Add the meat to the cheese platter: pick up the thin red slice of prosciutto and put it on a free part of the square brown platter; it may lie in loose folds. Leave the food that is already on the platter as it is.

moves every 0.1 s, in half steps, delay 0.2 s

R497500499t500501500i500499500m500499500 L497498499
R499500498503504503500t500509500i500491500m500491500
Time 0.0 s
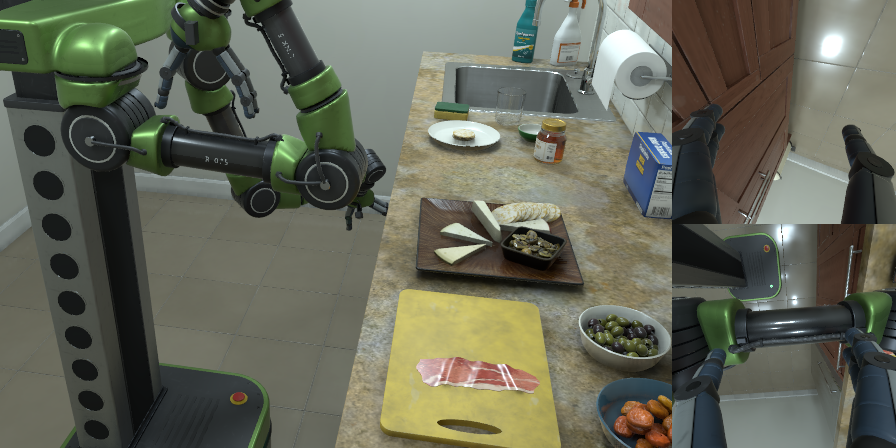C529 R451587504500600500599500483126t500425646i512574647m488574647e501610495 L533744699539588528408533521126t500575645i512426647m488426647e453691636

R503498497505510507500t500512500i500488500m500488500
R513498490512522514500t500511500i500489500m500489500 L500498500
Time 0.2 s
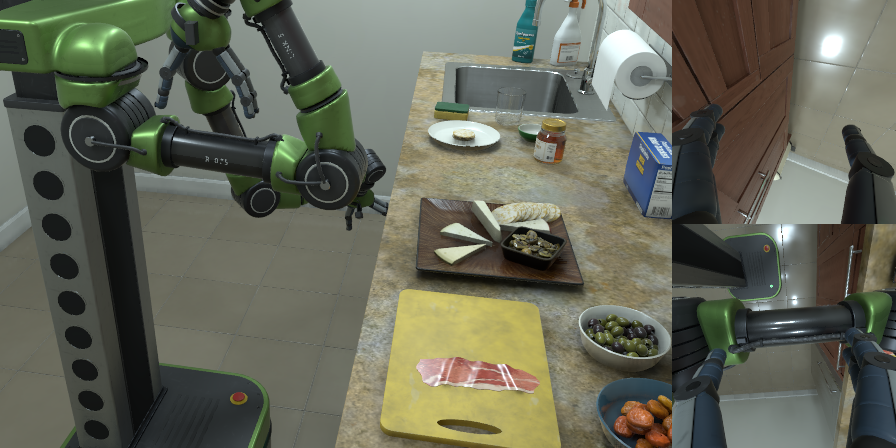C529 R451587504500600500599500483126t500425646i512573647m488573647e501610495 L533744699539588528408533521126t500575645i512426647m488426647e453691636

R525498481521536524500t500510499i500490499m500490499
R535500475527550530500t500511500i500489500m500489500
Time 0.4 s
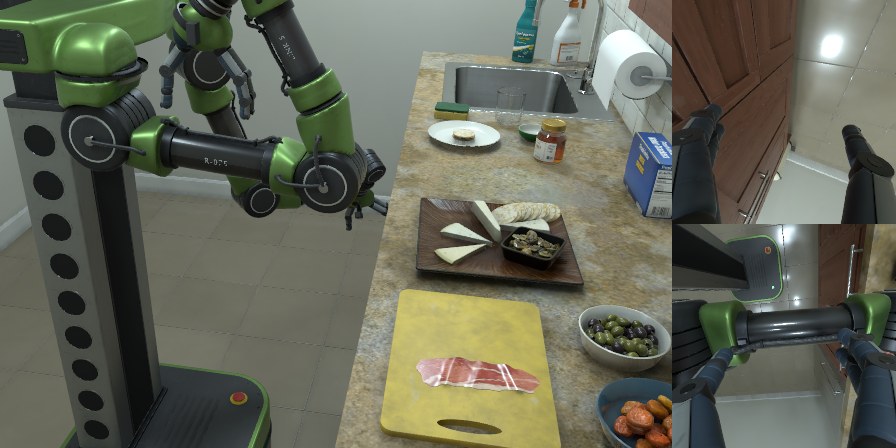C529 R452587504498600501598502481115t500433646i512565647m488565647e501611493 L533744699538588528408533521126t500575645i512426647m488426647e452691636

R543502468531556533500t500511500i500489500m500489500
R548504463532560530500t500512500i500488500m500488500
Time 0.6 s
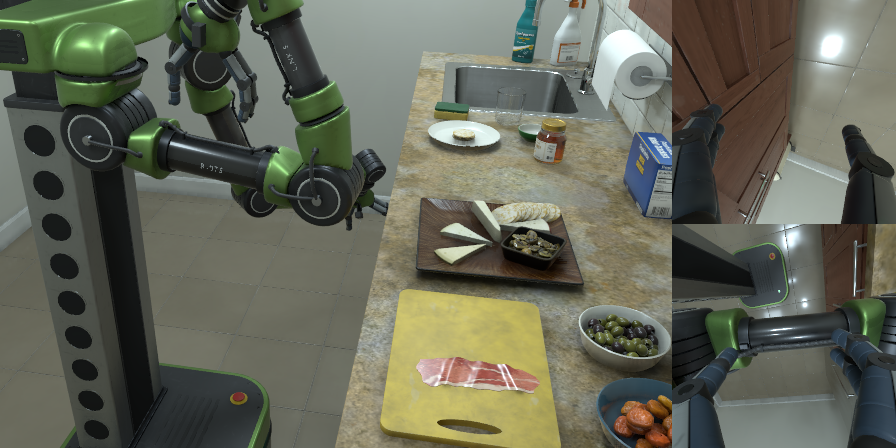C529 R454587503491599508595511470100t500441646i512558647m488558647e499614488 L533744699538588528408533521126t500575645i512426647m488426647e453691636

R552506462531562528500t500511500i500489500m500489500
R556508458530564527500t500505500i500495500m500495500
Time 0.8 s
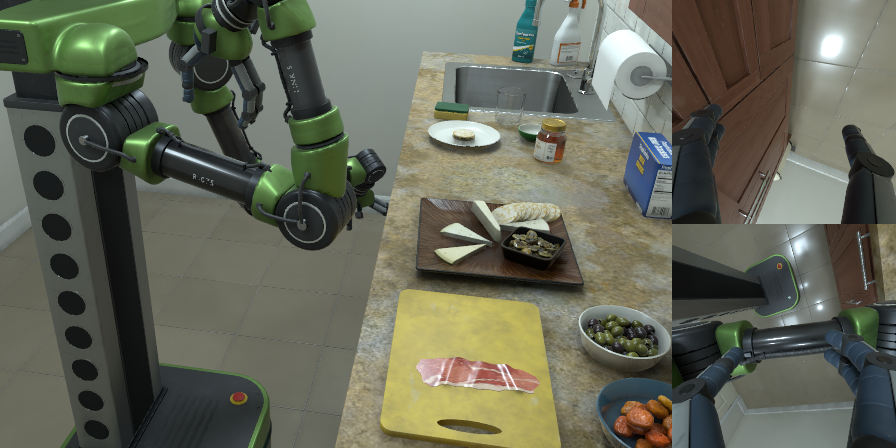C529 R458587500483597519587523457086t500448646i512551647m488551647e495620480 L533744699538588528408533521126t500575645i512426647m488426647e453691636

R560510456529566525500t500508500i500494500m500494500
R567512453527568524500t500503500
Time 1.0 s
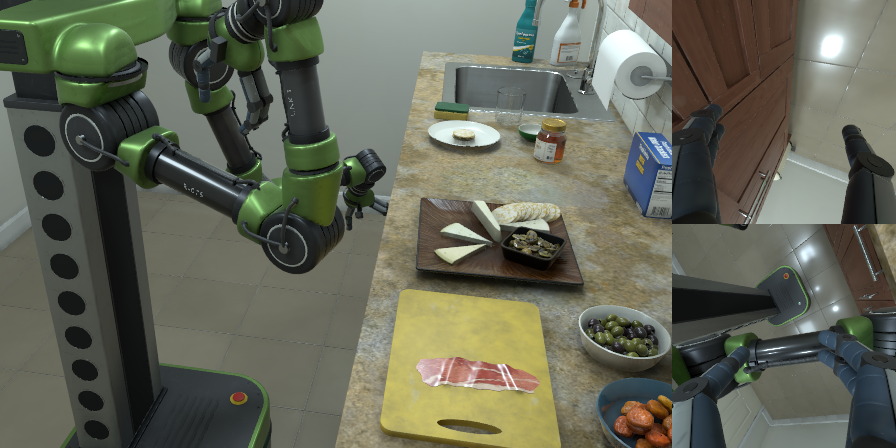C529 R461587498480594527579532448075t500453646i512546647m488546647e490626472 L533744699538588528408533521126t500575645i512426647m488426647e453691636

R572516454523570521500t500501500i500499500m500499500
R577520451521570520500t500512498i500491499m500491499
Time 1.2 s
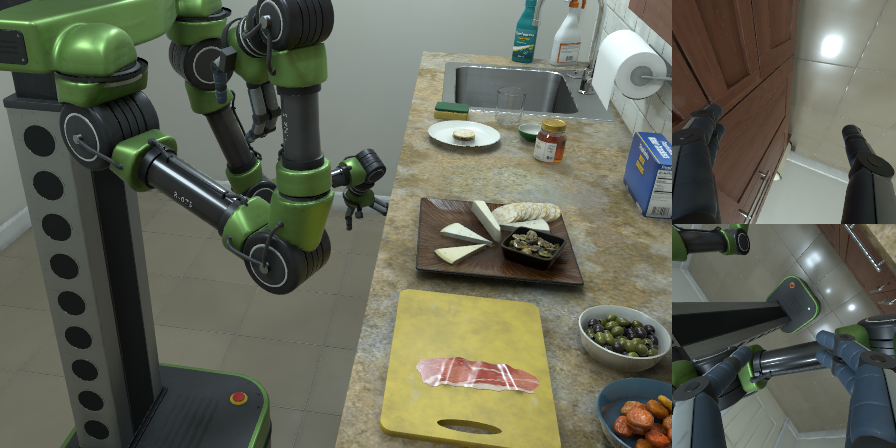C529 R467588494480589541562544436068t500457646i512542647m488542647e485631465 L533744699538588528408533521126t500575645i512426647m488426647e453691636

R581524450518572517500t500502500i500499500m500499500
R584528447513574516500t500510498i500492499m500492499
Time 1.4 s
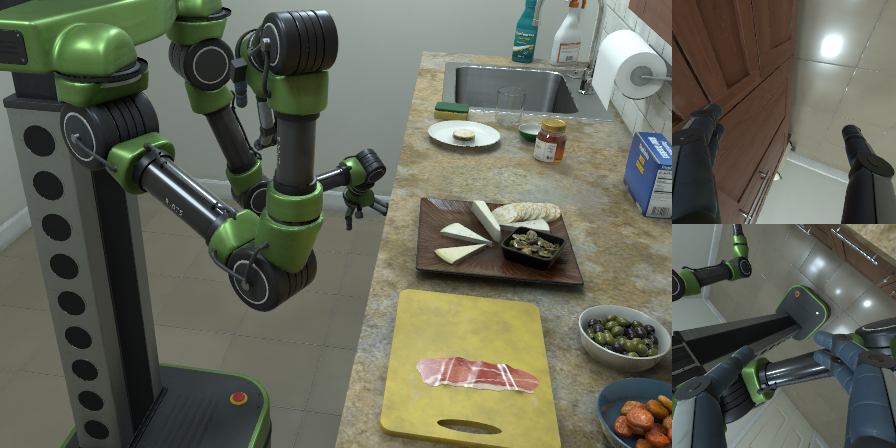C529 R473589491483584551546552428065t500458646i512541647m488541647e480635460 L533744699538588528408533521126t500575645i512426647m488426647e453691636

R588532445509574516500t500496500i500502500m500502500
R591536442504574516500
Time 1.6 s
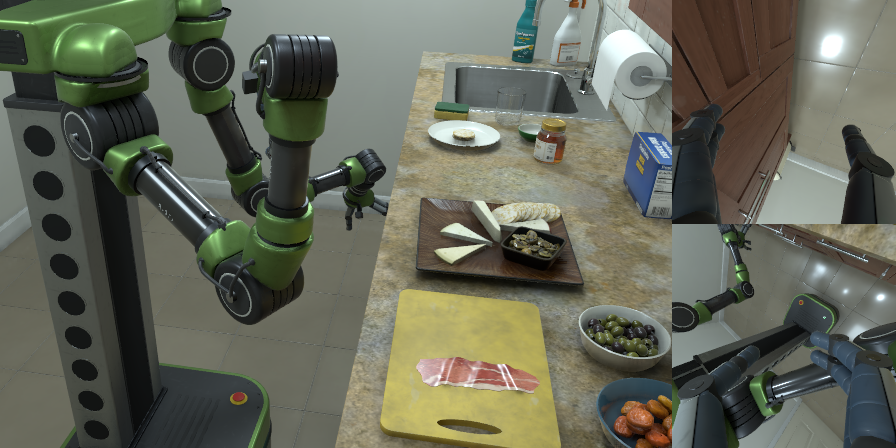C529 R480591487489581558528558424056t500464645i512537646m488537646e475638457 L533744699538588528408533521126t500575645i512426647m488426647e453691636

R593540441502574514500t500494501
R594540438498576516500
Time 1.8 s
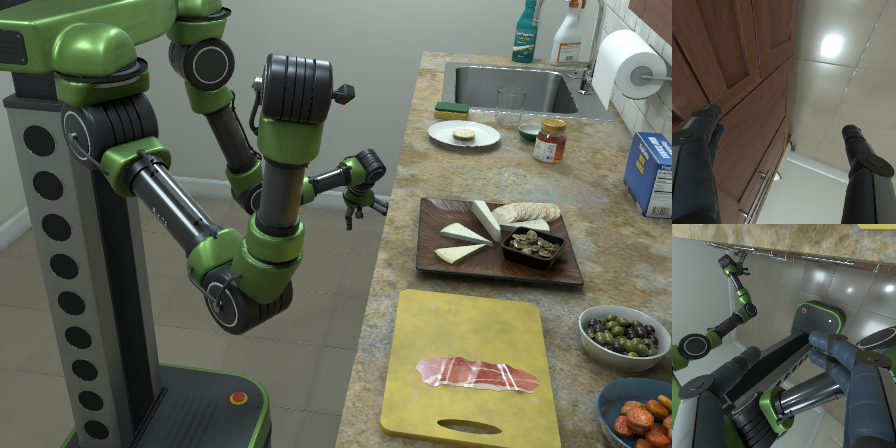C529 R488594482498579561509561421055t500464645i512536646m488536646e471641454 L533744699538588528408533521126t500575645i512426647m488426647e453691636

R594542438494576517500
R597542437490574519500
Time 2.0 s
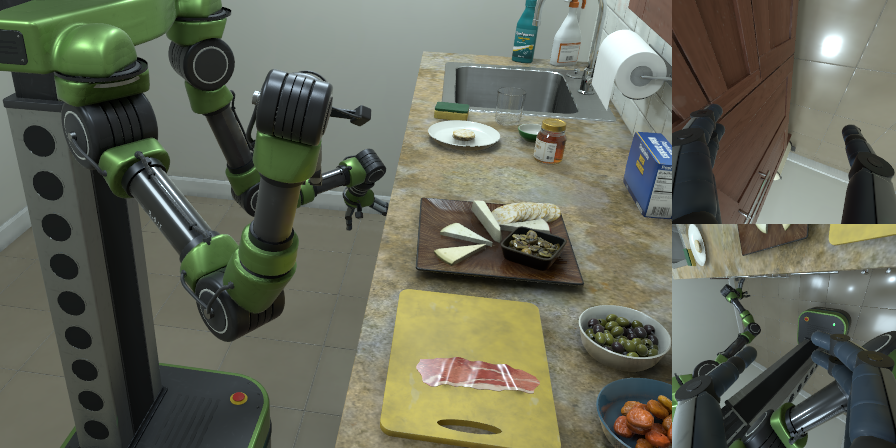C529 R496597477506579561490562422060t500461645i512538646m488538646e468643453 L533744699538588528408533521126t500575645i512426647m488426647e453691636

R599542436489574520500
R601546435485572521500
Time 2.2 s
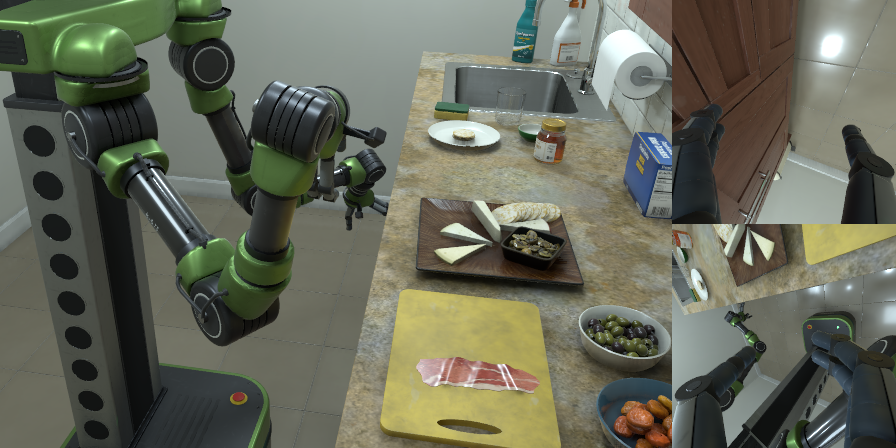C529 R504601472514580558470559425061t500460645i512538646m488538646e466645452 L533744699538588528408533521126t500575645i512426647m488426647e453691636

R601550435481572523500
R601558435479570523500
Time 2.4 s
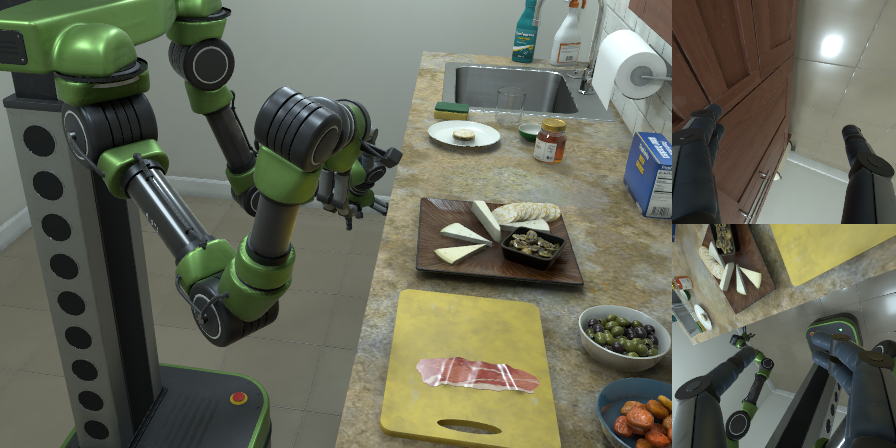C529 R512605466520583552452555432061t500460645i512538646m488538646e466645452 L533744699538588528408533521126t500575645i512426647m488426647e453691636

R601566435476568527500
R601574435475566529500
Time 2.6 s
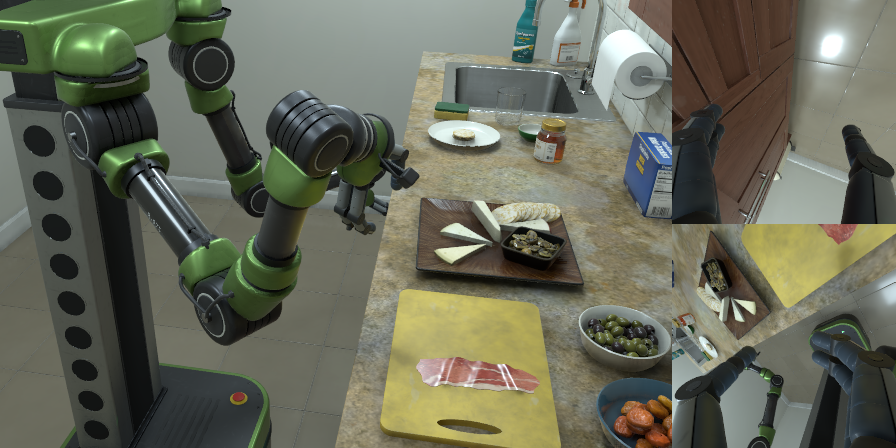C529 R521609461524587544436548440061t500460645i512538646m488538646e467646453 L533744699538588528408533521126t500575645i512426647m488426647e453691636

R600582434475566534500
R599592434475564534500
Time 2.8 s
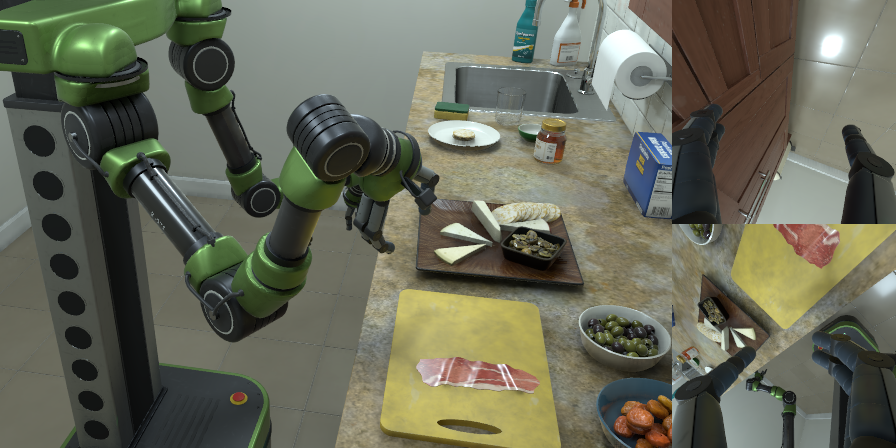C529 R529615455524591534422539451061t500460645i512538646m488538646e469646455 L533744699538588528408533521126t500575645i512426647m488426647e453691636

R597600435476564536500
R590600440474560532500
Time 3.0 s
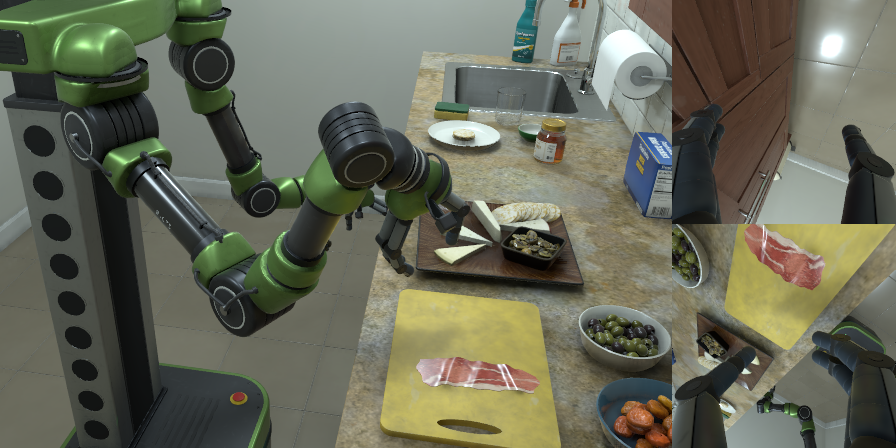C529 R537622449520595525411528464061t500460645i512538646m488538646e472645459 L533744699538588528408533521126t500575645i512426647m488426647e453691636

R580596448473554530500
R563580459476542525500
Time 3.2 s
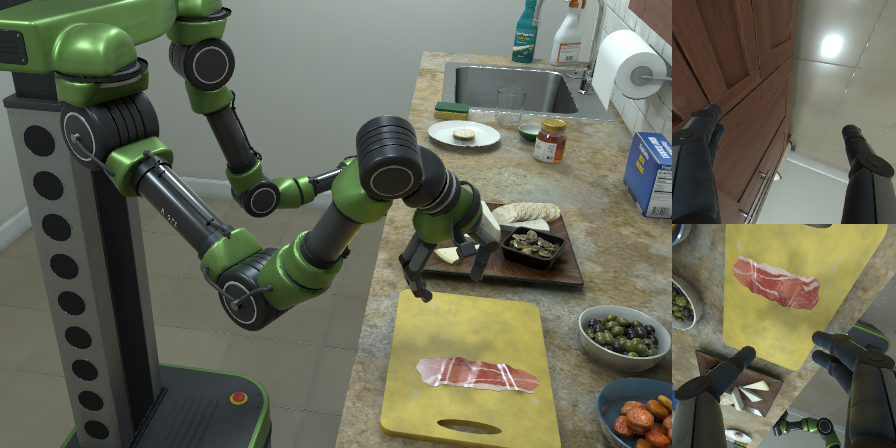C529 R545631443513598516403516480061t500460645i512538646m488538646e475645462 L533744699538588528408533521126t500575645i512426647m488426647e453691636

R544558471479530517500
R526534485485518510500
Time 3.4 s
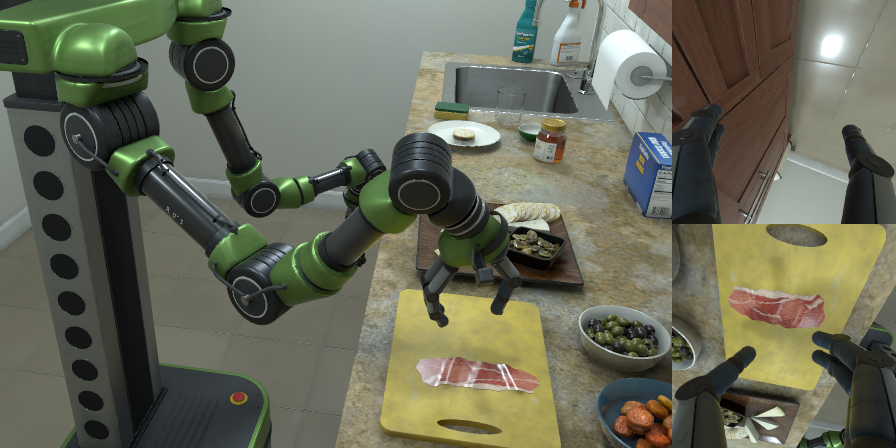C529 R551639438506599509400507493061t500460645i512538646m488538646e478645466 L533744699538588528408533521126t500575645i512426647m488426647e453691636

R513514495
hold
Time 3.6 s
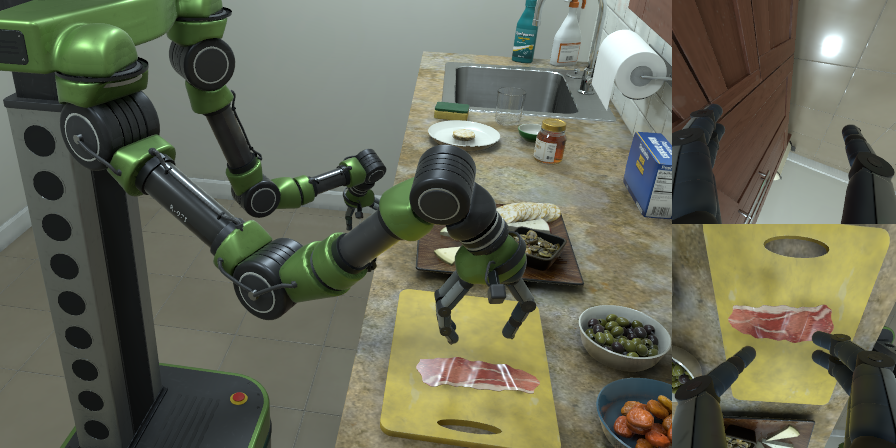C529 R554644435501600503400501501061t500460645i512538646m488538646e480644468 L533744699538588528408533521126t500575645i512426647m488426647e453691636

hold
hold
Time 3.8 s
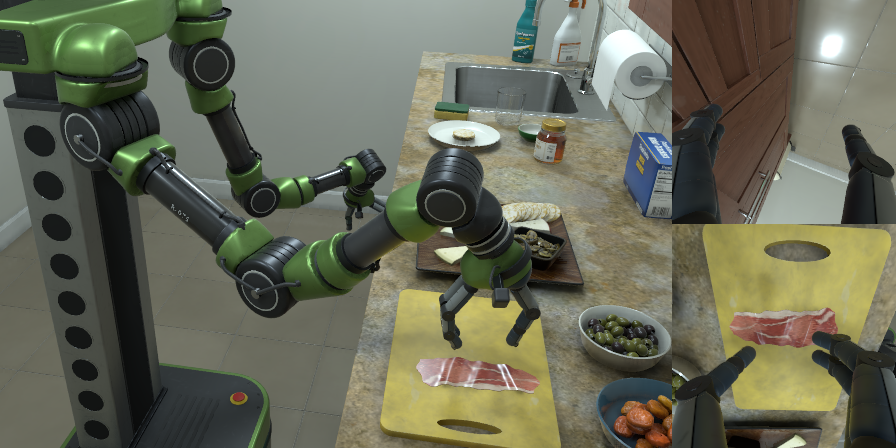C529 R555645435500600501400499504061t500460645i512538646m488538646e481644469 L533744699538588528408533521126t500575645i512426647m488426647e453691636

hold
hold
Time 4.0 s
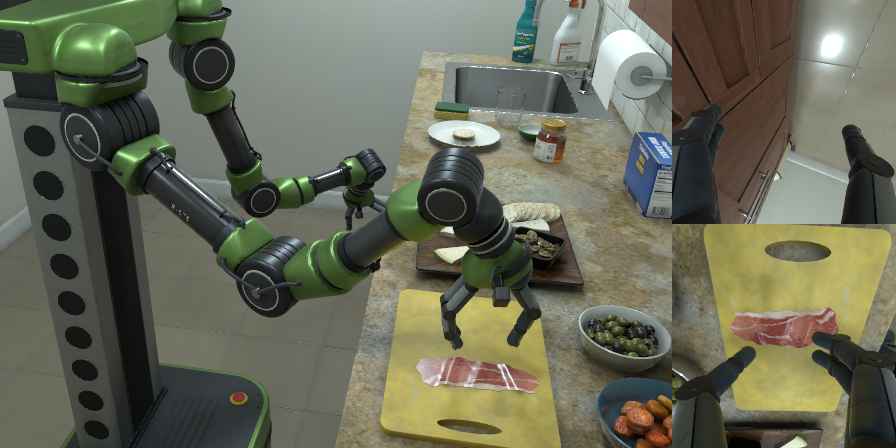C529 R555645435500600500400500504061t500460645i512538646m488538646e481644470 L533744699538588528408533521126t500575645i512426647m488426647e453691636

hold
hold
R496496500
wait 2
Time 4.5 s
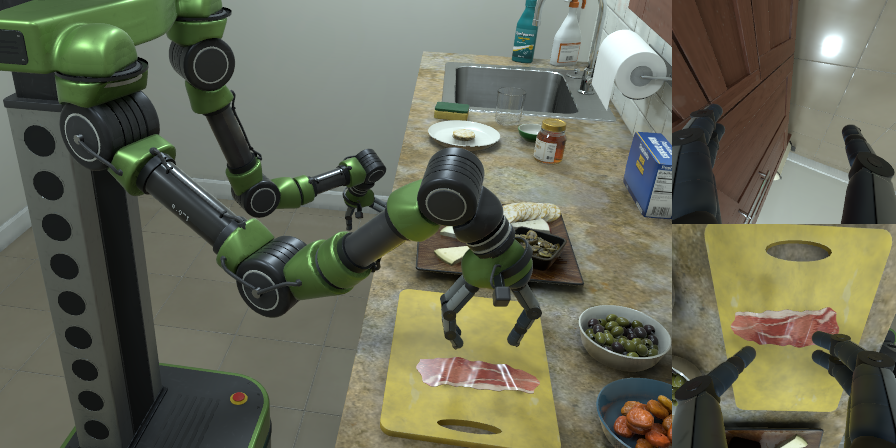C529 R555645435500600500400500504061t500460645i512538646m488538646e481644470 L533744699538588528408533521126t500575645i512426647m488426647e453691636

hold
R498498501
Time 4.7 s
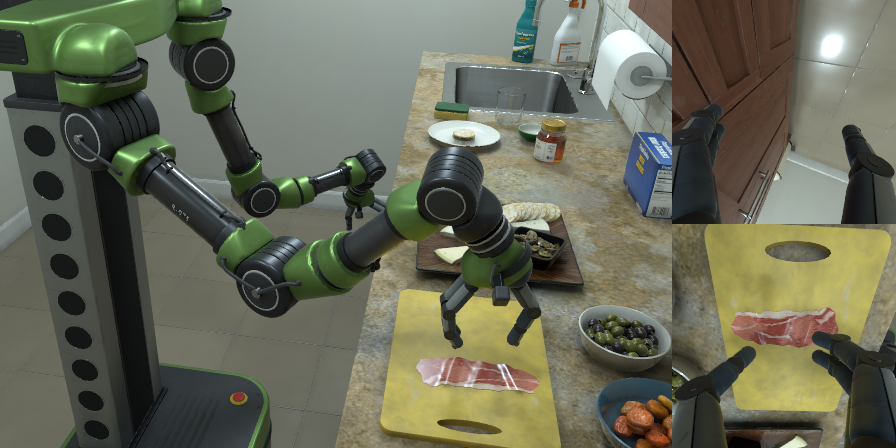C529 R555645435500600500400500504061t500460645i512538646m488538646e481644470 L533744699538588528408533521126t500575645i512426647m488426647e453691636

R498506501
R497520499500502500500
R497540499
R495556498499502498500
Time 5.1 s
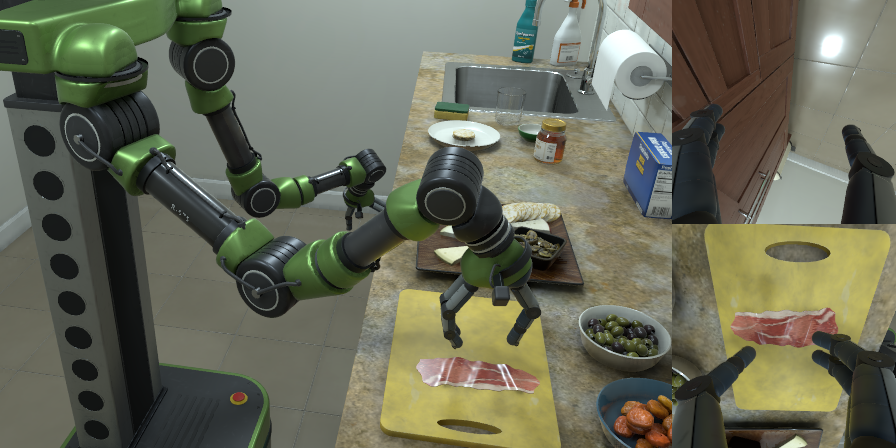C529 R555645435500600500400500504061t500460645i512538646m488538646e481644470 L533744699538588528408533521126t500575645i512426647m488426647e453691636

R495562498499502498500
R494560496
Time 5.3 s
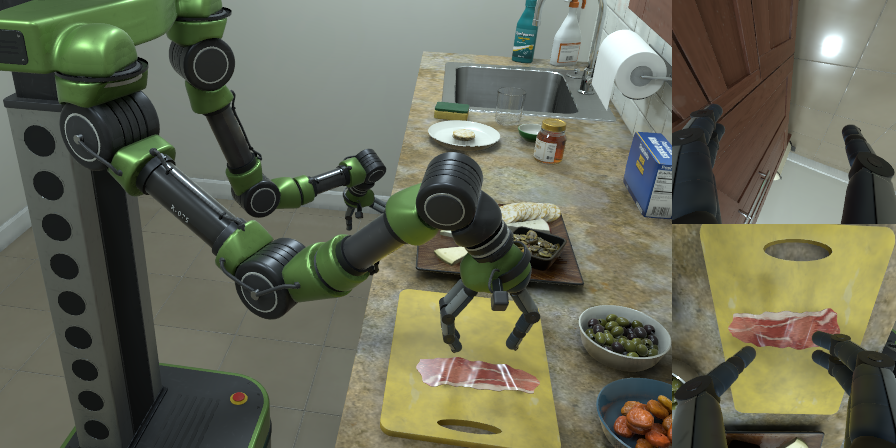C529 R555647435500600500400500504061t500460645i512538646m488538646e480646470 L533744699538588528408533521126t500575645i512426647m488426647e453691636

R495548498500502500500
R495536498
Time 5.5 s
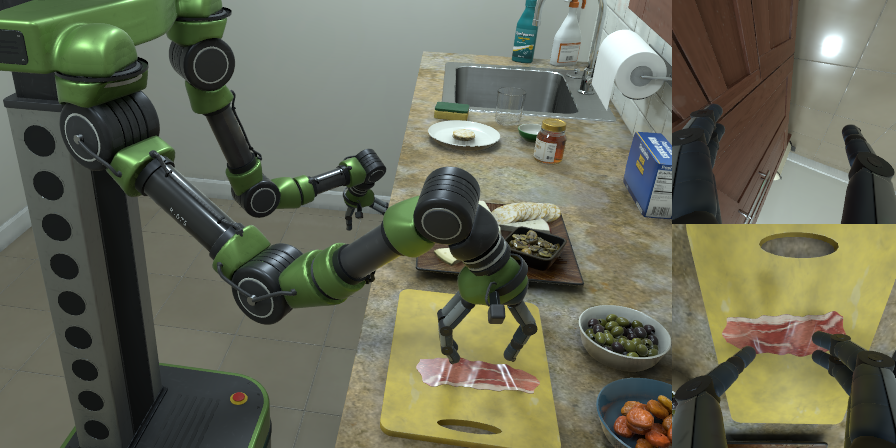C529 R555653435500600500400500505061t500460645i512538646m488538646e478649471 L533744699538588528408533521126t500575645i512426647m488426647e453691636

R497524499
R497518499
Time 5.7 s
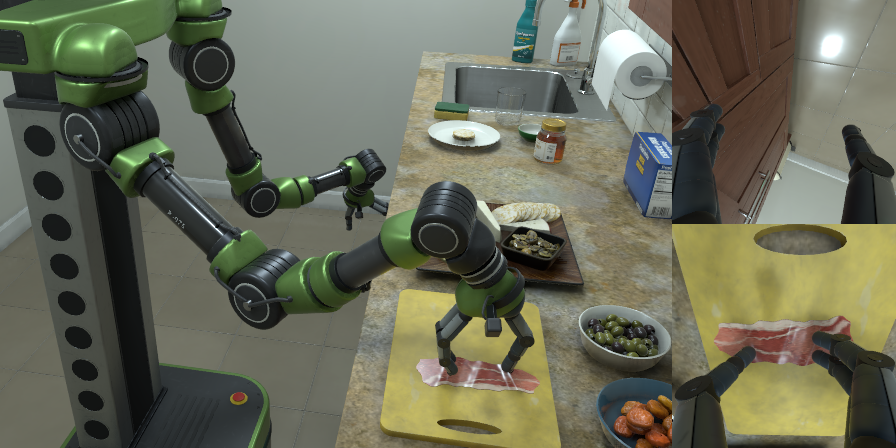C529 R555657434500600500400500505061t500460645i512538646m488538646e477652472 L533744699538588528408533521126t500575645i512426647m488426647e453691636

R498514501
R498510501i500501501m500501501
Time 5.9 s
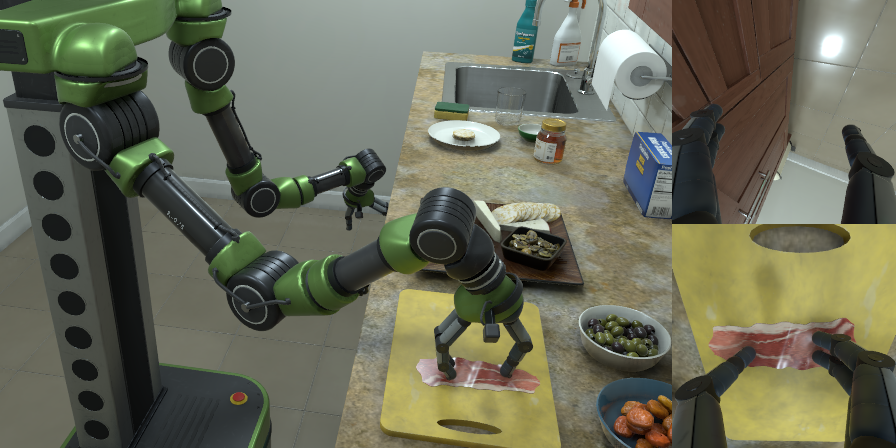C529 R555658434500600500400500506061t500460645i512538646m488539646e477653472 L533744699538588528408533521126t500575645i512426647m488426647e453691636

hold
hold
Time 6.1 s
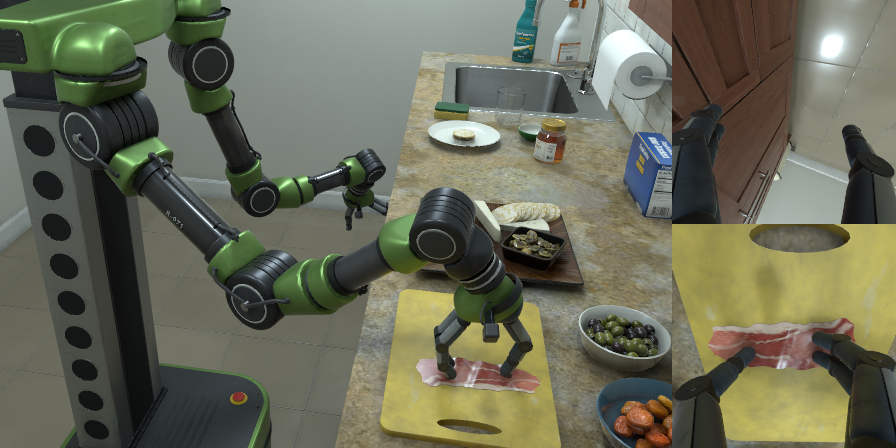C529 R554658434500600500400500506062t500459645i512538646m488538646e477653472 L533744699539588528408533521126t500575645i512426647m488426647e453690636

Rt500501500i500501501m500501501
R497510499
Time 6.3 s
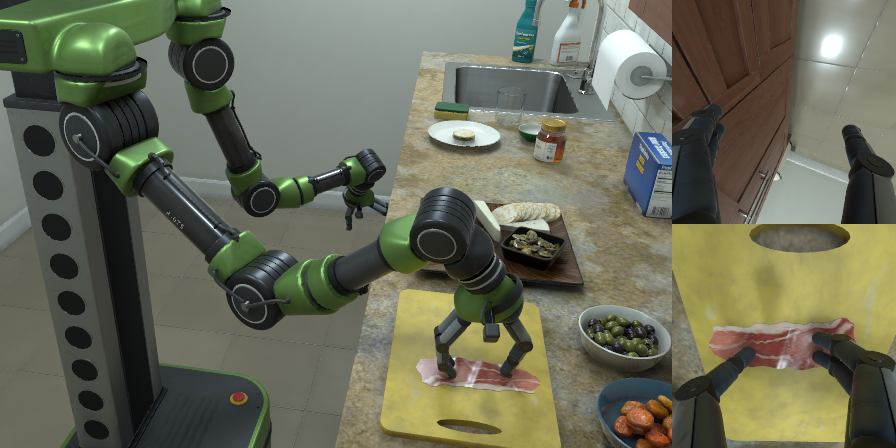C529 R555658434500600500400500506062t500459645i512538646m488539646e477653472 L533744699539588528408533521126t500575645i512426647m488426647e453691636

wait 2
Rt500505500i500495500m500495500
hold
Rt500505500
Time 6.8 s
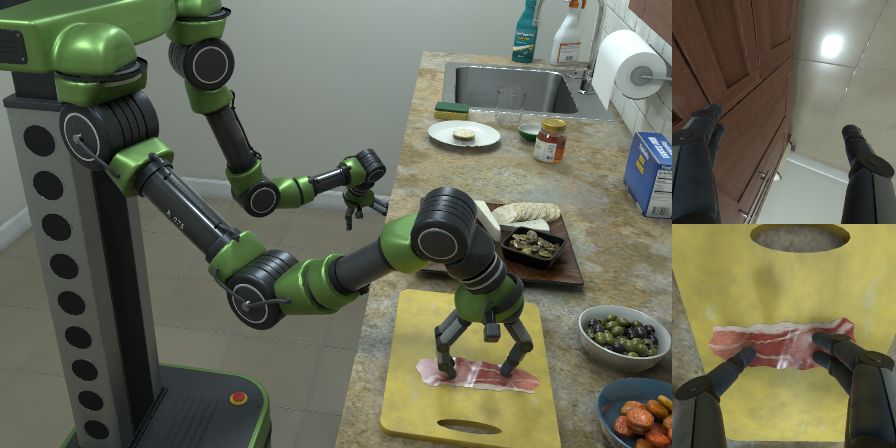C529 R555658434500600500400500506061t500460645i512539647m488539646e477652472 L533744699538588528408533521126t500575645i512426647m488426647e453691636

Rt500505500i500495500m500495500
Rt500505500i500495500
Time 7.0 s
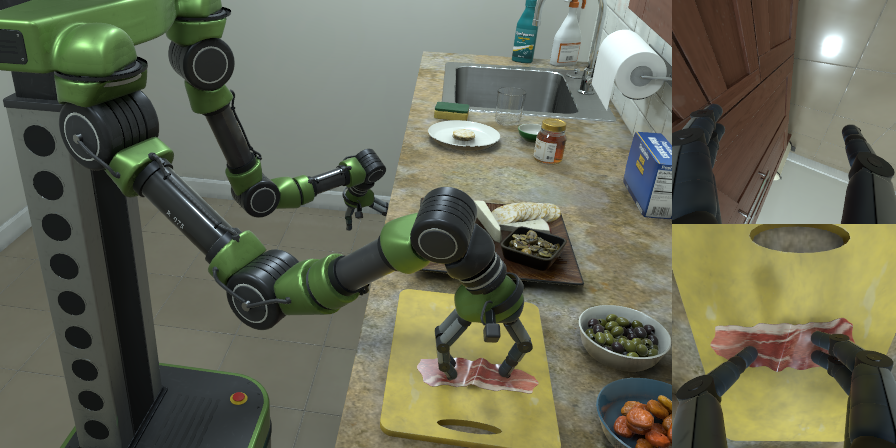C529 R555658434500600500400500506058t500462645i512537646m488537646e477652472 L533744699538588528408533521126t500575645i512426647m488426647e453691636

Rt500505500m500496500
Rt500505501i500496501m500496501
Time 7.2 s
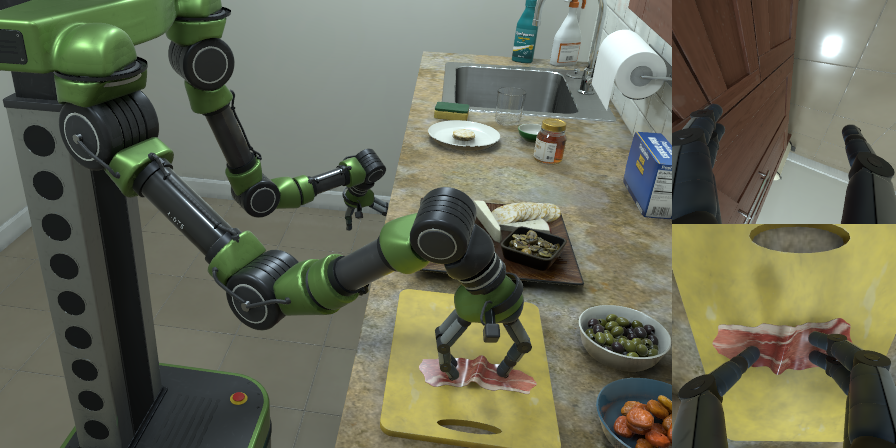C529 R555658434500600500400500506052t500465645i512534646m488534646e477652472 L533744699538588528408533521126t500575645i512426647m488426647e453691636

Ri500496501m500496501
Rt500505501i500496501m500496501
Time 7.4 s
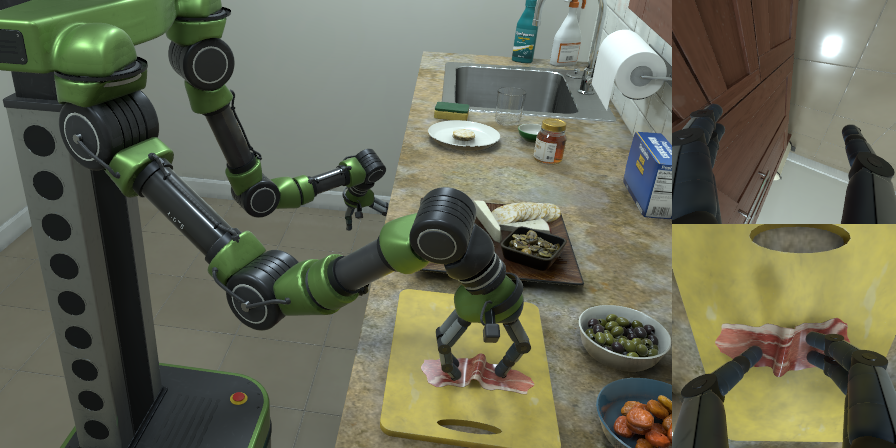C529 R555658434500600500400500506046t500468645i512531646m488532646e477653472 L533744699538588528408533521126t500575645i512426647m488426647e453691636

Rt500505500i500495500m500496500
Rt500506500i500495500m500495500
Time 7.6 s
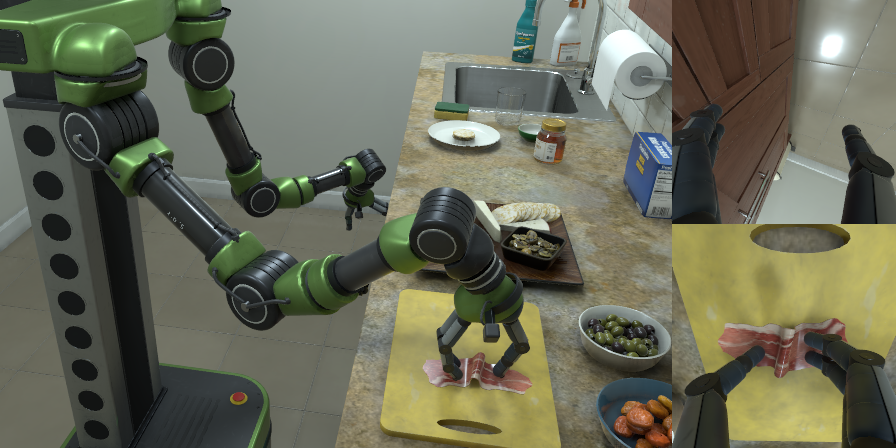C529 R555658434500600500400500506043t500470645i512530646m488530646e477653472 L533744699538588528408533521126t500575645i512426647m488426647e453691636

Rt500506500i500495500m500495500
Rt500505500i500496500
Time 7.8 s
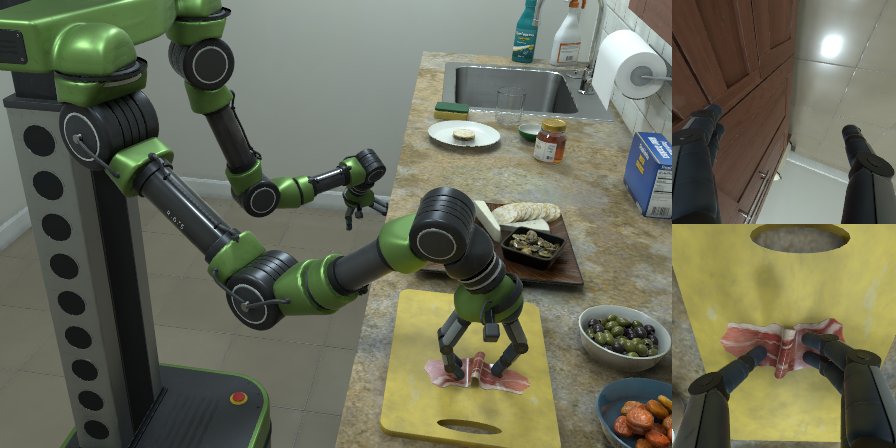C529 R555658434501600500400501506036t500473646i512527647m488527646e477653472 L533744699538588528408533521126t500575645i512426647m488426647e453691636

Rt500505500i500496500m500496500
Rt500505500i500496500m500496500
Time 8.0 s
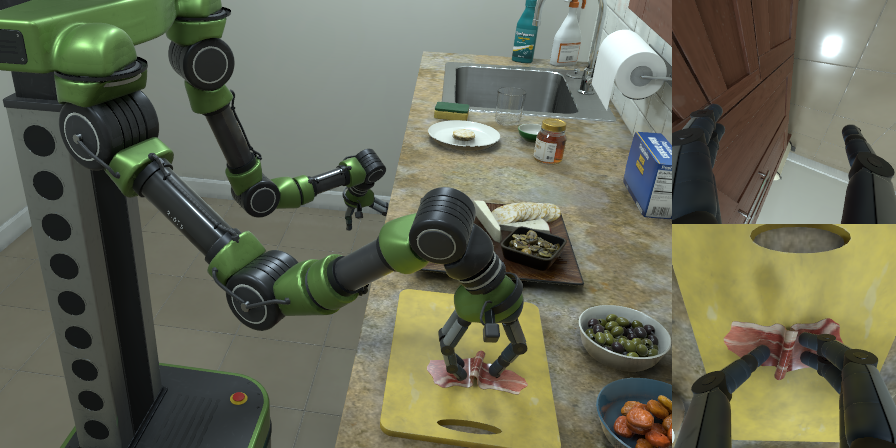C529 R555658434501600500400501506030t500477645i512524646m488524646e477653472 L533744699538588528408533521126t500575645i512426647m488426647e453691636

Rt500504500i500496500
Rt500504501i500497501m500497501
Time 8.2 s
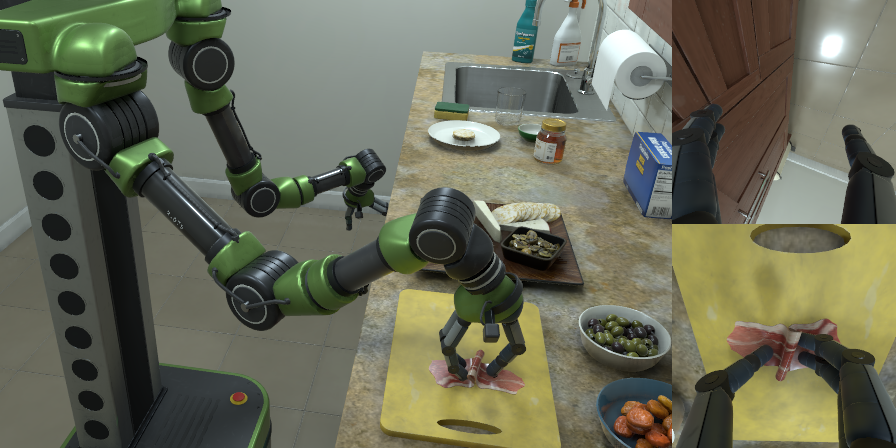C529 R555658434501600500400501506024t500480645i512521646m488522646e476653472 L533744699538588528408533521126t500575645i512426647m488426647e453691636

Rt500503501i500497501m500497501
Rt500503501i500497501m500497501
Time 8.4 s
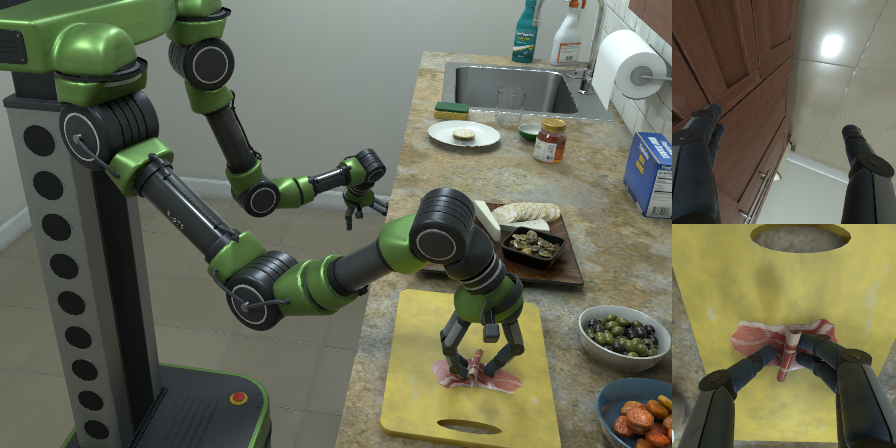C529 R555658434501600500400501506018t500484645i512518646m488519646e476653472 L533744699538588528408533521126t500575645i512426647m488426647e453691636

Rt500504500i500496500m500496500
Rt500504500i500496500m500496500
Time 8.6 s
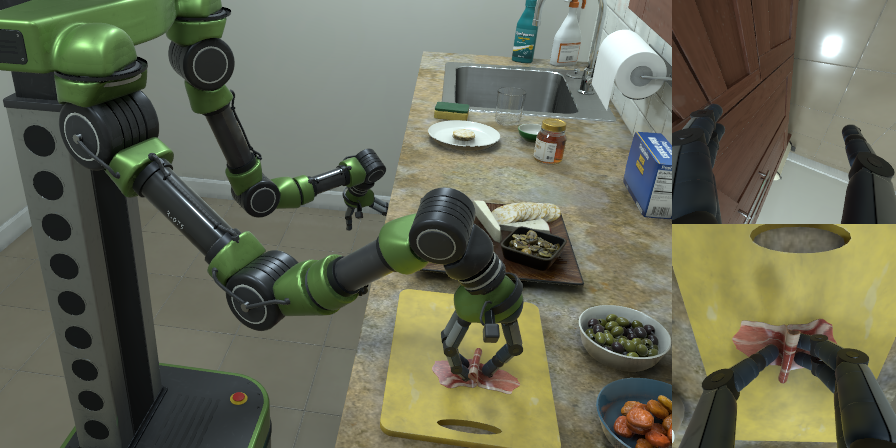C529 R555658434501600500400501506015t500486645i512517646m488518646e476653472 L533744699538588528408533521126t500575645i512426647m488426647e453691636

Rt500504500i500496500m500496500
Rt500503501i500497501m500497501
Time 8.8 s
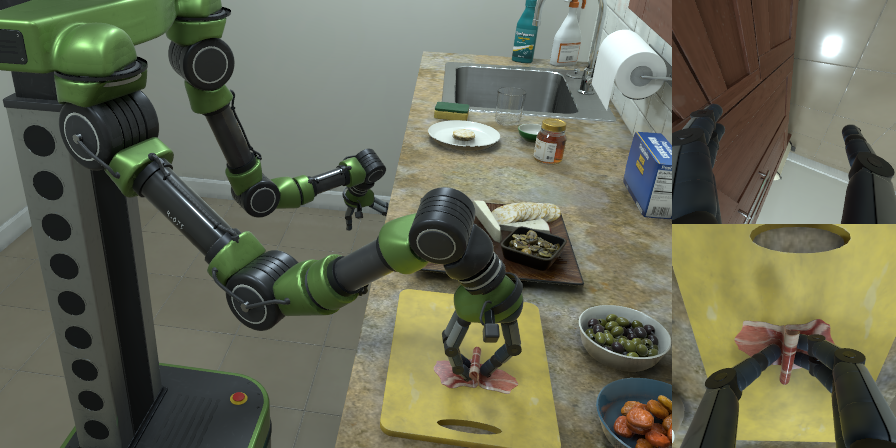C529 R555658434501600500400501506008t500489645i512514646m488515646e476653472 L533744699538588528408533521126t500575645i512426647m488426647e453691636

Rt500503501i500497501m500497501
Rt500503501i500497501m500497501
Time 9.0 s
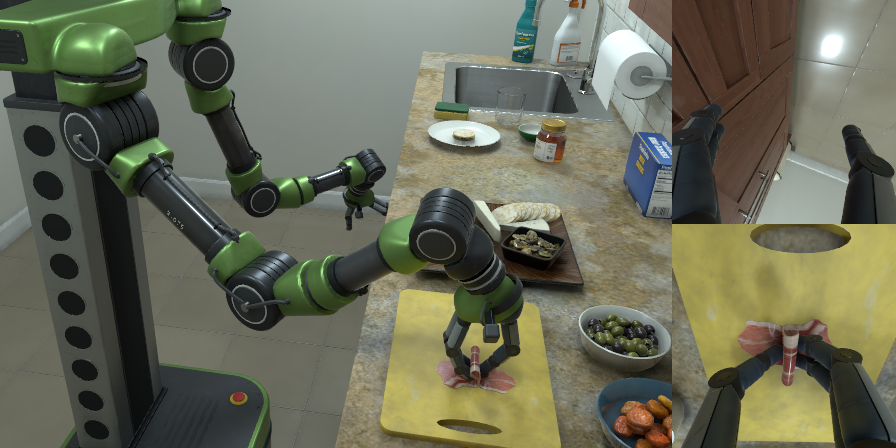C529 R555658434501600500400501506002t500492644i512511646m488512646e476653472 L533744699538588528408533521126t500575645i512426647m488426647e453691636

Rt500503501i500496501m500496501
Rt500504500i500495500m500496500
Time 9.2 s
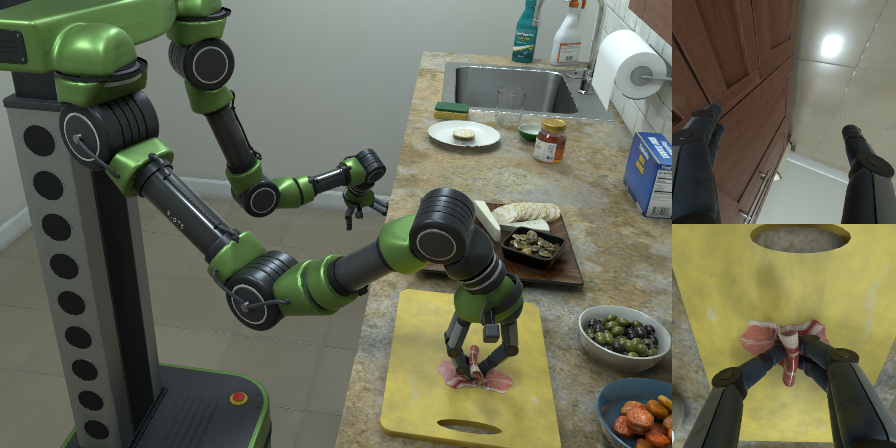C529 R555658434501600500400501506000t500494645i512509646m488510646e476653472 L533744699538588528408533521126t500575645i512426647m488426647e453691636

Rt500499500i500494500m500495500
Ri500499499m500494499
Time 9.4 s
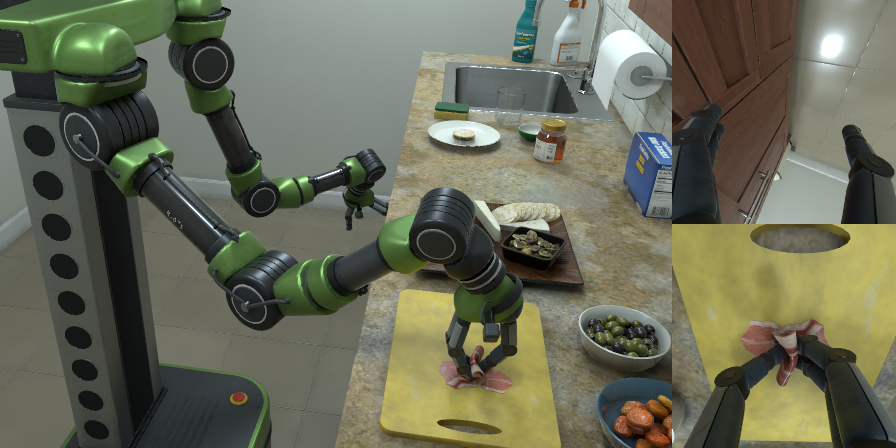C529 R555658434501600500400501506000t500495645i512508647m488509647e477653472 L533744699538588528408533521126t500575645i512426647m488426647e453691636

hold
Rm500494499
Rt500507497i500493498m500495498
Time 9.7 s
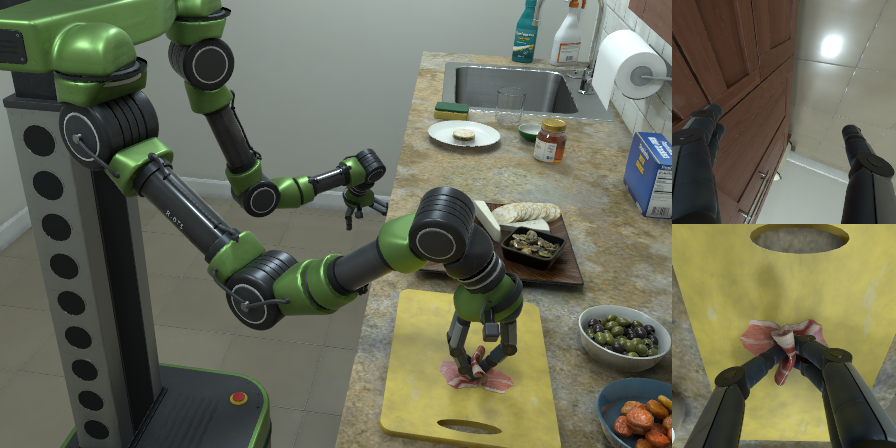C529 R554658434501600500400501506000t500494646i512506647m488507647e477653472 L533744699539588528408533521126t500575645i512426647m488426647e453691636

Rt500517491i500485494m500487494
Rt500525484i500479489m500480489
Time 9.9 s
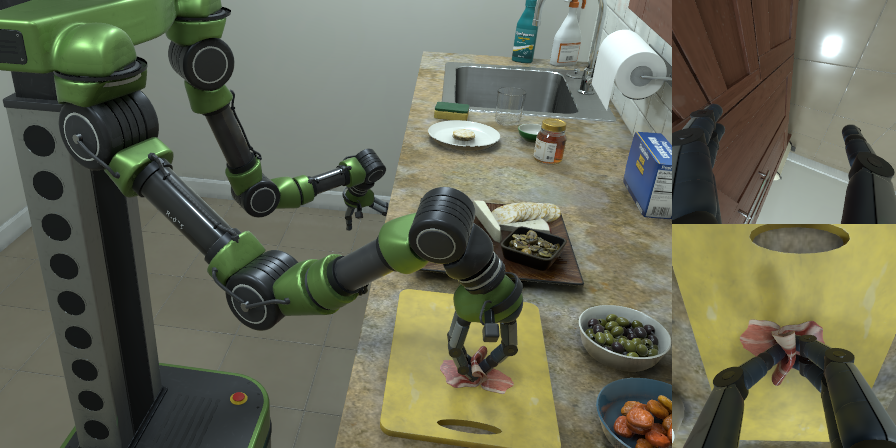C529 R554658434501600500400501506000t500494646i512507647m488506647e477653472 L533744699538588528408533521126t500575645i512426647m488426647e453691636

R498510501t500526484i500479489m500479489
Rm500480489
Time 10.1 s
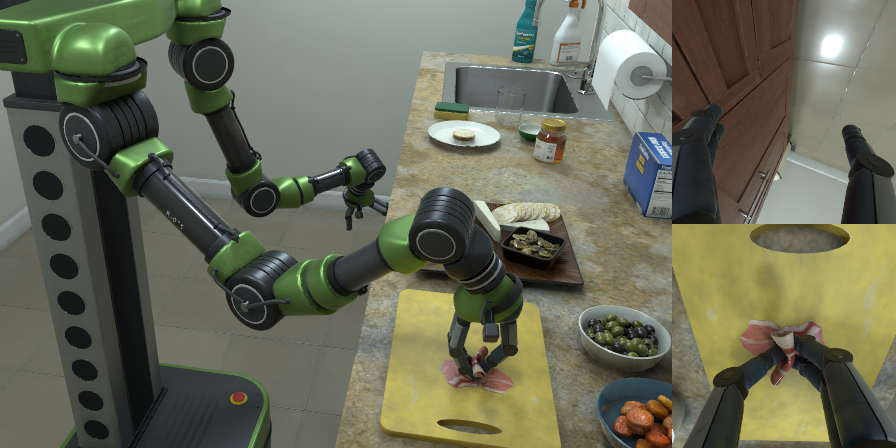C529 R555658434501600500400501506000t500494645i512505647m488505647e476653472 L533744699538588528408533521126t500575645i512426647m488426647e453691636

R498506501
R498498501
R498486501
R497460503
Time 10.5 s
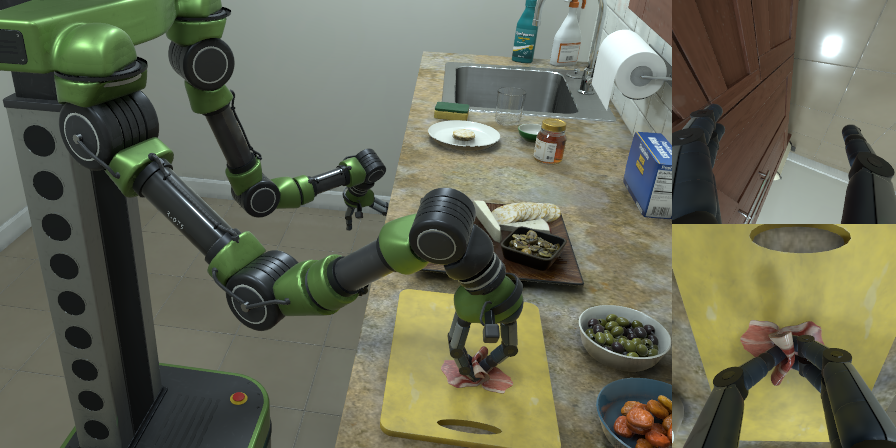C529 R555658434500600500400501506000t500495644i512505646m488505646e476653472 L533744699538588528408533521126t500575645i512426647m488426647e453691636

R498430505
R498406512
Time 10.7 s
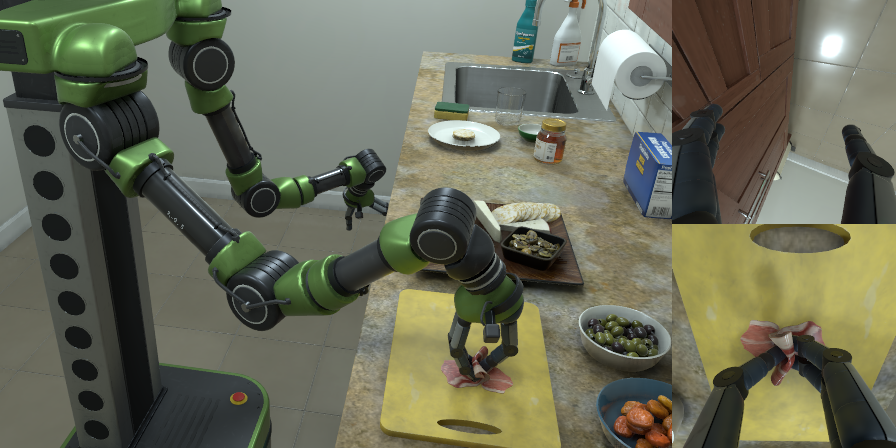C529 R555658434500600500400500506000t500495644i512505646m488505646e477652472 L533744699538588528408533521126t500575645i512426647m488426647e453691636

R498398516
R498412516
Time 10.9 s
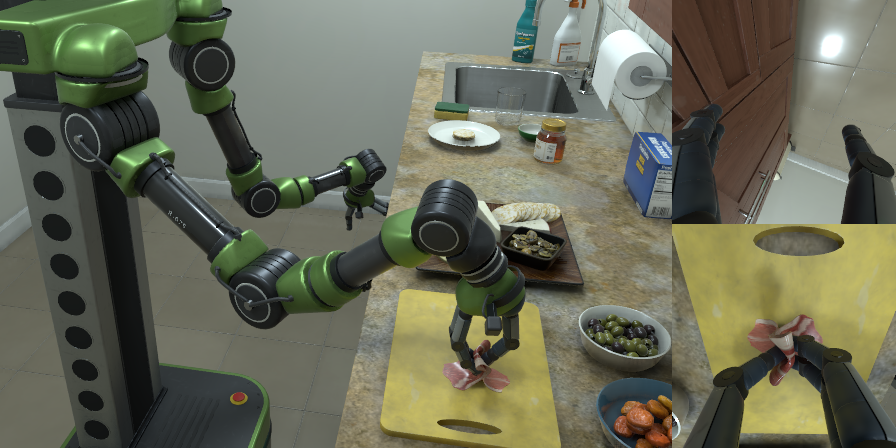C529 R555654434500600500400500506000t500495644i512505646m488505646e478650471 L533744699538588528408533521126t500575645i512426647m488426647e453691636

R499436513
R497464508
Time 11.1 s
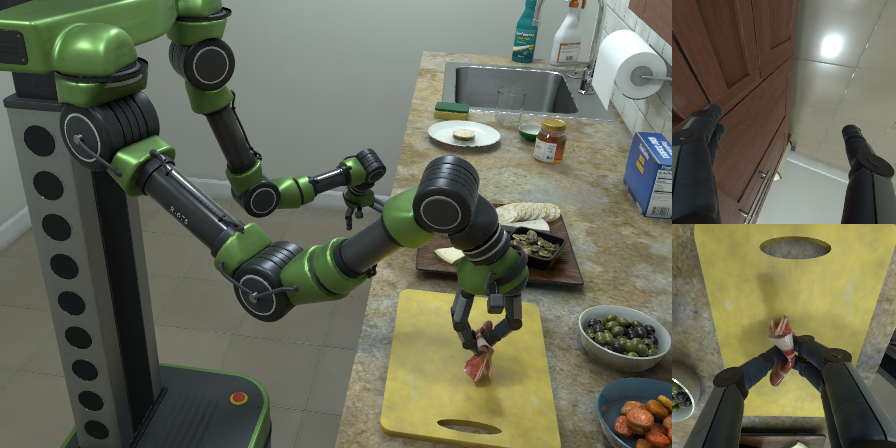C529 R555646436500600500400500506000t500495644i512505646m488505646e480646470 L533744699538588528408533521126t500575645i512426647m488426647e453691636

hold
hold
